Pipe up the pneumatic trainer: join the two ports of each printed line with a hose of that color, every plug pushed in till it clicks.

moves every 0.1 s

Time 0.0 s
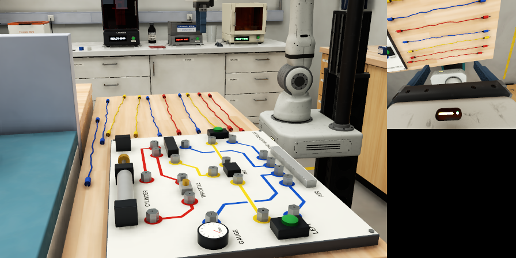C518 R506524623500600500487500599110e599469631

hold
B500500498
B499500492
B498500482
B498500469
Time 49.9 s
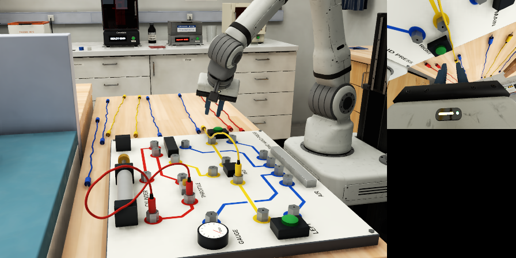C518 R514575529489583554402483507022e584472535

R490516539510485489500
R492516530507488493500
R494515521505492495500
R496511513503496497500
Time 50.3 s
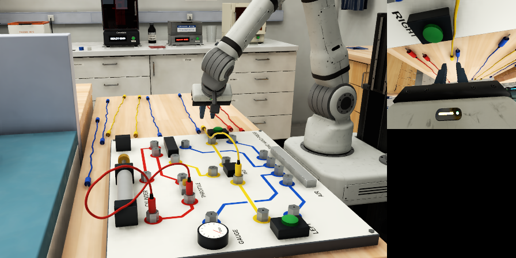C518 R510583545490578562401499485022e578474535

R498507506502498499500
R500503502
hold
R499500500
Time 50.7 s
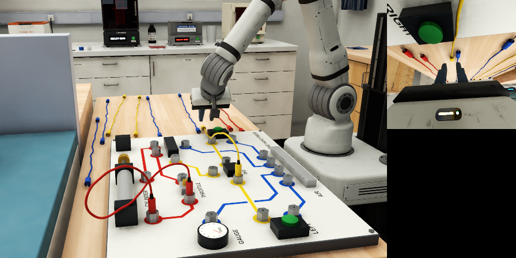C518 R509585546489577563401500483022e576475534

hold
hold
hold
R499503506500501500500
R498508514500502500500
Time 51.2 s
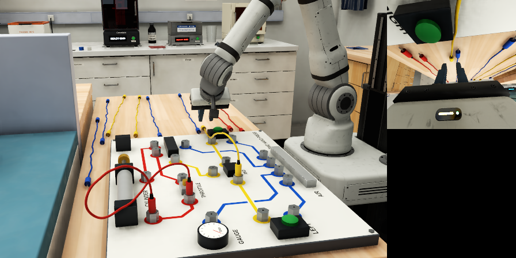C518 R509585547489577564401500483022e576475535

R496514520500503500500
R496516521500503500500
R497517515500502500500
R499516508
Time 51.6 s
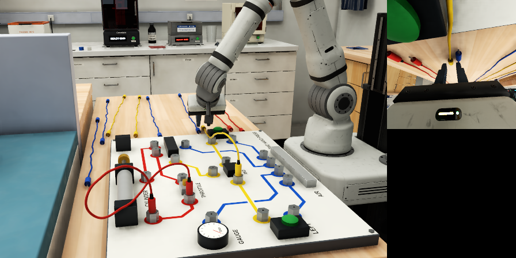C518 R507593556492577564401500488022e570477536

R500513503
R500511500
R500511499
R500511499499500499478
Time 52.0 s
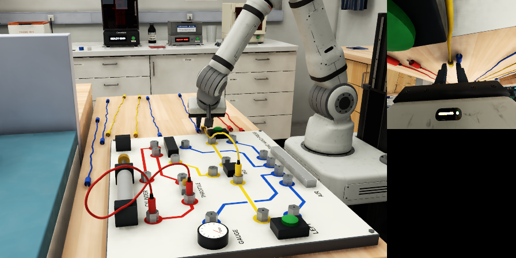C518 R507594556491575565401498488022e568478535

hold
hold
hold
hold
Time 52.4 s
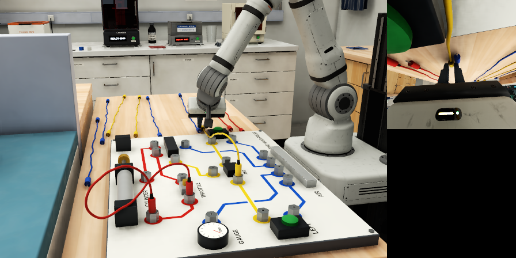C518 R507594556490575565401497488012e568478535

hold
hold
R501505499498500496514
R501501499
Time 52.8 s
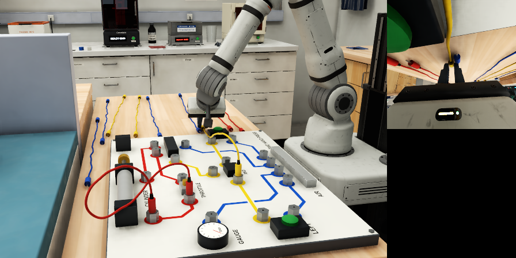C518 R507593556491575565401498488014e568478535

R501500499
R501499500
R500497499
R500493498
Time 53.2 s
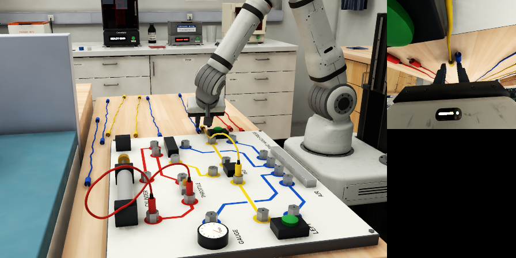C518 R507593556492576564401500488026e569477536

R501488495
R501485492
R501485488
R502487486
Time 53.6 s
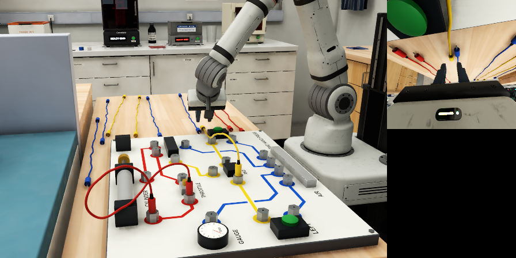C518 R507587552492577564401500488026e573476536

R502491486
R502495488
R501498492
R500499496
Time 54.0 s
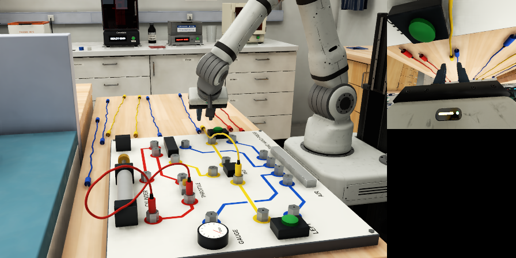C518 R508585547493576564401500488026e574475534

hold
hold
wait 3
R500504507500499500489
R500509514
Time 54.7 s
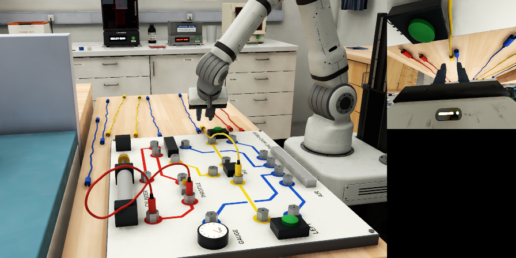C518 R508585548492577564401500488026e574475534

R500513520500499500500
R500515521
R500513515500499500500
R500511506
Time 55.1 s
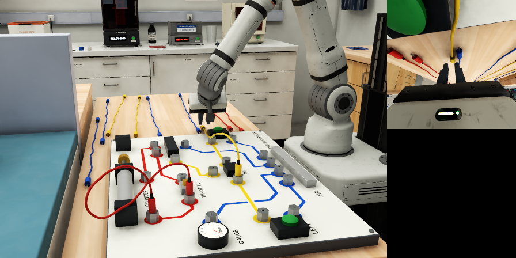C518 R508591556492577564401500486015e571476536

R500509500
R500509499
R500509500
R500508500
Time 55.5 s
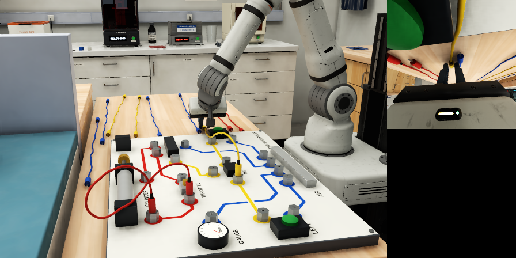C518 R508594556491576564401500486015e569477535

R499508499
R498507499499500500485
hold
hold
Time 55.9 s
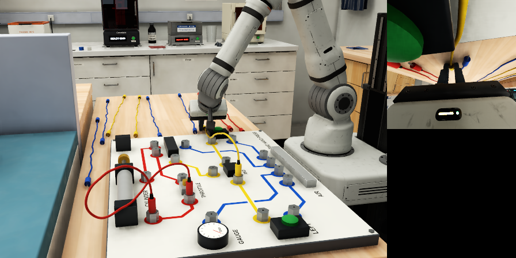C518 R508596556491576564401500486013e567478535

hold
hold
hold
hold
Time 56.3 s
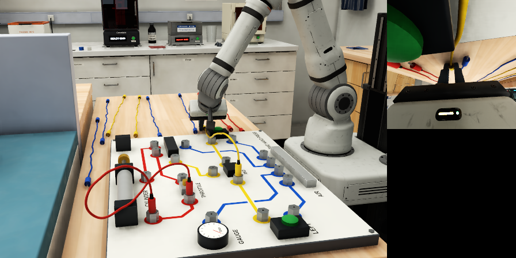C518 R508596556491576564401500487012e567478535

hold
R500498500
R500492497
R502481491497502502500
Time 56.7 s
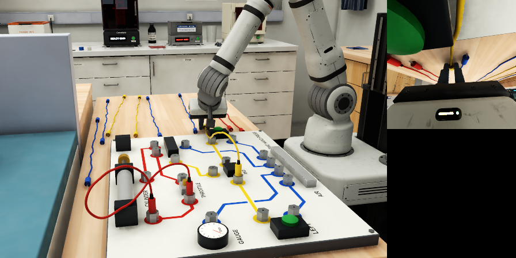C518 R508594555491577563401499487012e569477535

R504472484496504503500
R506468474494506504500
R507467465492508505500
R508468458490510507500
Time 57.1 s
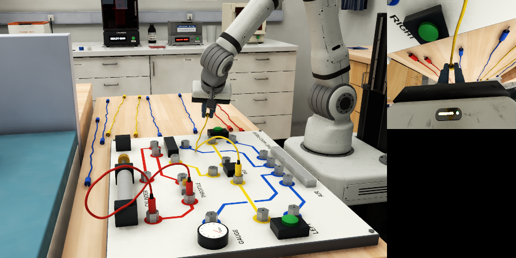C518 R511580543491582556400491497012e581473537

R509470454490511507500
R509473451490511507500
R509475450489511507500
R510475449489511508500
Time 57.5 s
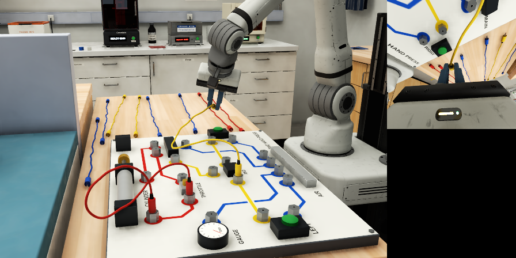C518 R515568522489589544403481515012e590471537

R510476449489510508500
R509476448489510507500
R508476448489511507500
R508476448489511508500
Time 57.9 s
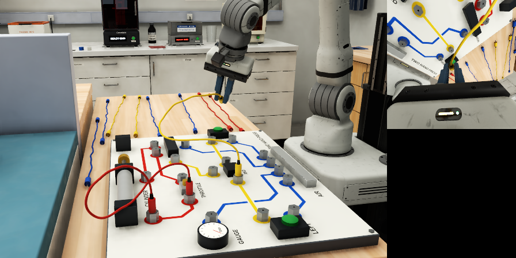C518 R519558499485594532409474533012e594471537

R509476448489511508500
R509476449489511507500
R509476448489510507500
R508476448489510508500
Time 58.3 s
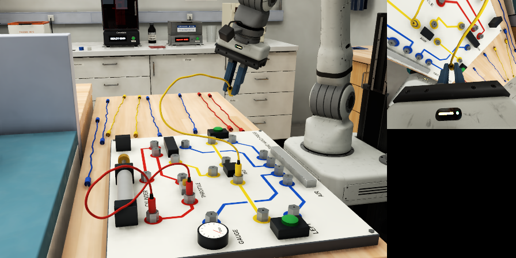C518 R523547477478595520419471551012e595471534

R509476449489510508500
R508476449489511507500
R508476449488511507500
R508477448489510508500
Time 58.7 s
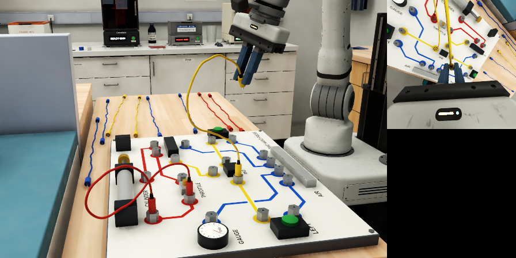C518 R526537455469595508432472568012e594472529

R509478448489510508500
R509483447489510508500
R509488447488510508500
R508496447488511508500
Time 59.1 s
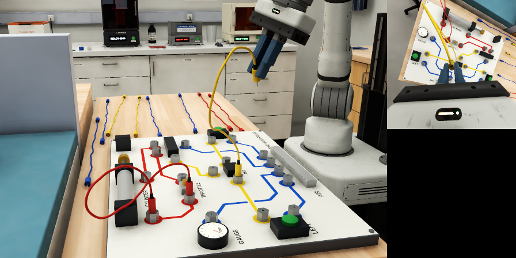C518 R530530433459591499447477582012e593474519

R508505449488511508500
R507518455488511509500
R506528463488511509500
R504539473488511508500
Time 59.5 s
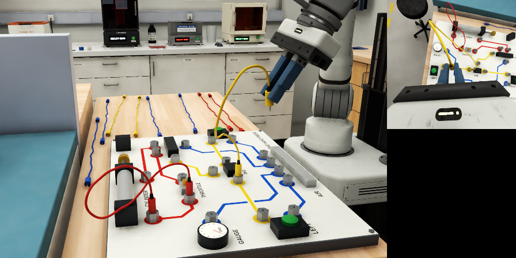C518 R533539414447584492464487592012e593478508

R501547481489510507500
R500551489491509506500
R500552494492507505500
R499550498494505504500
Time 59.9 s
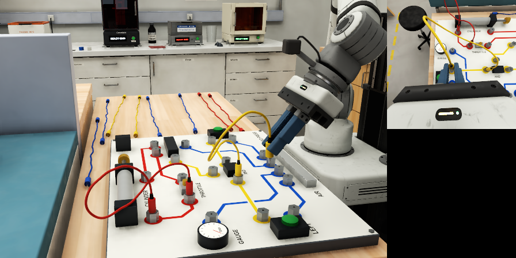C518 R533561410438578488477496597012e593482501

R498545499495504503500
R498537500497503502500
R497529500498502501500
R497519500
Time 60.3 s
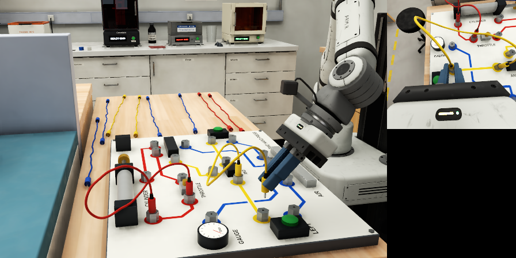C518 R532575409436576487481500598012e592485495

R498510500
hold
R500501500
R500500500
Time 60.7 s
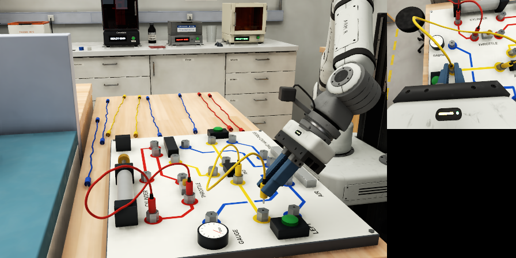C518 R531577409436576487481500598012e591486493

hold
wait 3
R500503501
R500506501
R499507500500500501500
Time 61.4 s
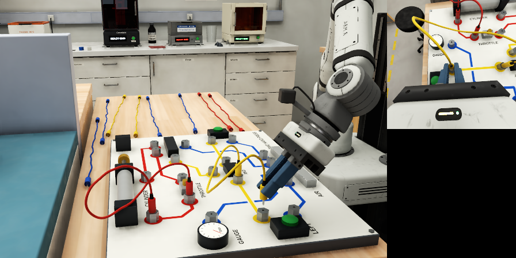C518 R531578410436576487481500598012e591486493

R500506500
R500506500
R500506500
R500505500
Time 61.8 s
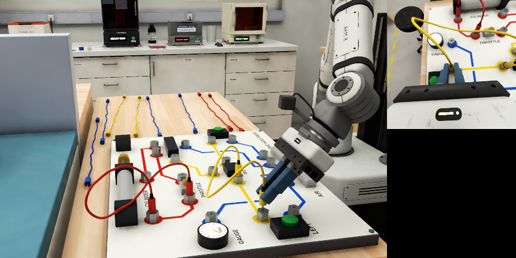C518 R531581409435575487481500598012e591487492

R500504500
hold
hold
hold
R499506500
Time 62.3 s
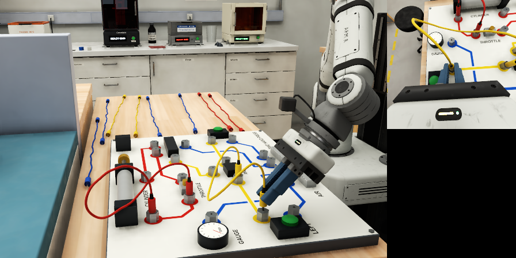C518 R531582409435575487480500598012e591487492

R500510500
R499515501
R499517501
R499518500
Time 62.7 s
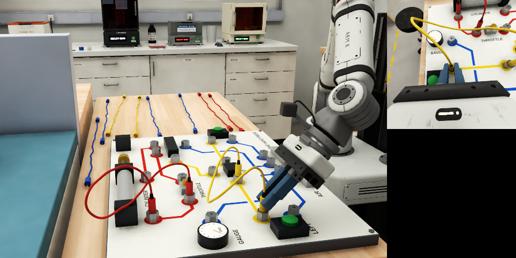C518 R531584409434574486480501598012e590488490

R499516500
hold
hold
R499511500
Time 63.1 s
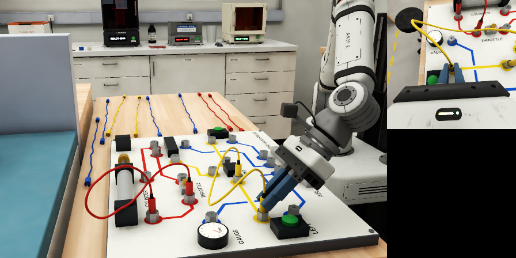C518 R531584409434574487480500598012e590488490

R499507500
R499502500
R499499500
R499498500
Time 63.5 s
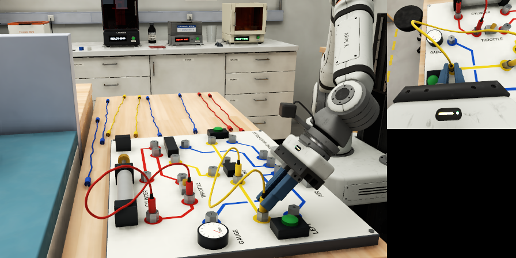C518 R531584409435575487480500598012e590488491

hold
hold
hold
R499499501500500500510
hold
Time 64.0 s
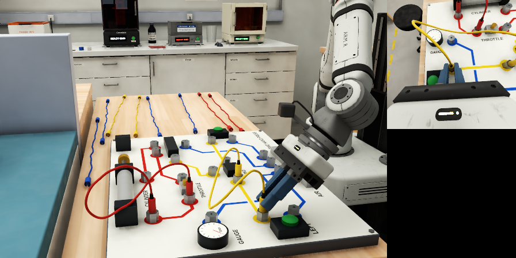C518 R531584409436576487480500598012e590488491

R499500500
R500499500
R503497501
R507493502
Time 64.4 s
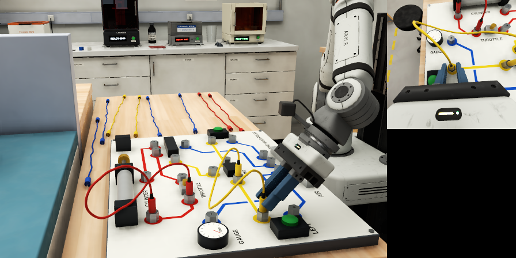C518 R531584409436575487481500598022e590488491

R511485502499501499500
R515476502
R515464503498502498500
R513457504498504496500
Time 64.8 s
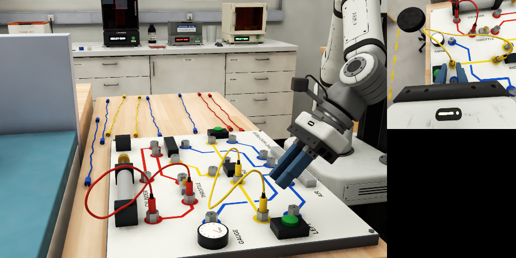C518 R538571411437577487483503599022e594484497

R508451504497505494500
R503449505495506493500
R499448509494507492500
R498450513493509490500
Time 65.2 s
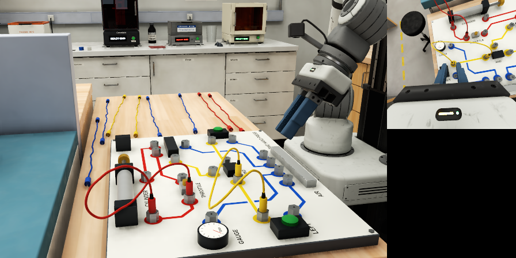C518 R539549414445582487493511599022e596478507

R495456521492510488500
R493464530492510488500
R490474539492511487500
R489485544492511487500
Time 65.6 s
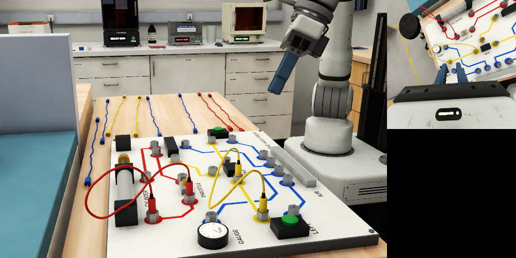C518 R536535428459590483512523597022e596473520

R487495548492511488500
R487503551492511488500
R487510551492510488500
R487514550492510488500
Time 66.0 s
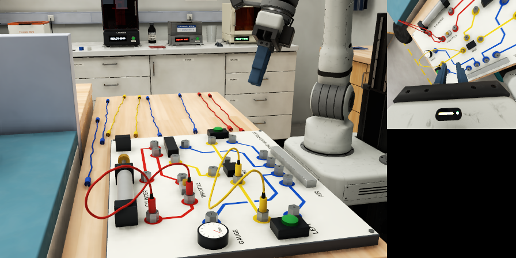C518 R531537447471593478529530591022e599470536

R487516549492510489500
R487517549493510489500
R487518549493510489500
R487519549493510488500
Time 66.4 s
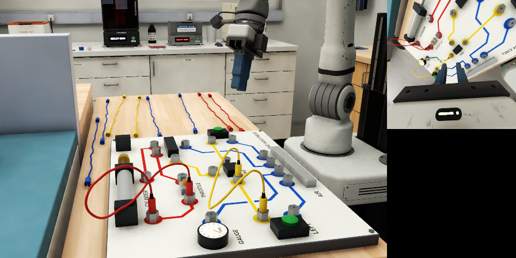C518 R525545470485594469549535580022e604469544

R487519549493509488500
R487518548493509489500
R487518548493510489500
R486518549493510489500
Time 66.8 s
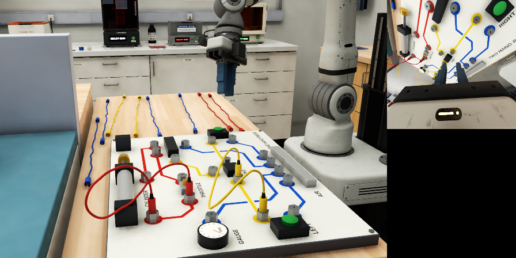C518 R520552489494592461564534569022e604469546

R486519549493510488500
R487519548492510488500
R487519548493509489500
R486518548493509489500
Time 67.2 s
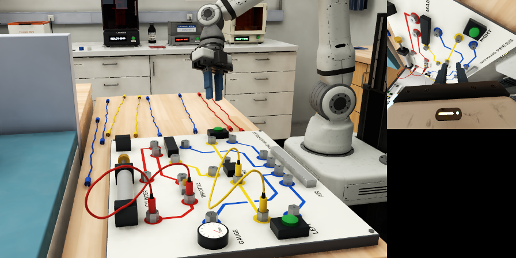C518 R513561512504586449580528554022e595470546

R486518548493510488500
R486518548493510488500
R486518548493509488500
R486518548493509488500
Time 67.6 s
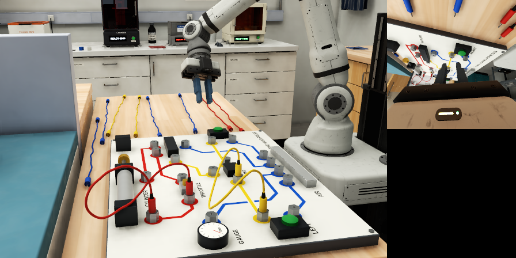C518 R507569533511578438590518539022e580473552

R486518548493510489500
R486518546493510489500
R487519542493509489500
R488521536494507491500
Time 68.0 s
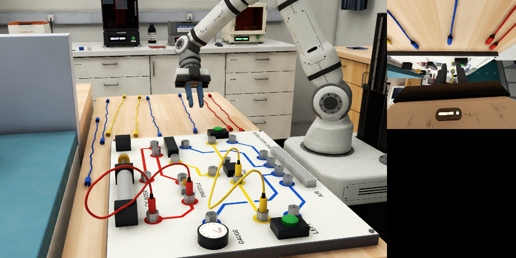C518 R501577552513568428597506524022e564480564

R492520525496505493500
R495518515497504495500
R497514507499503497500
R499509503
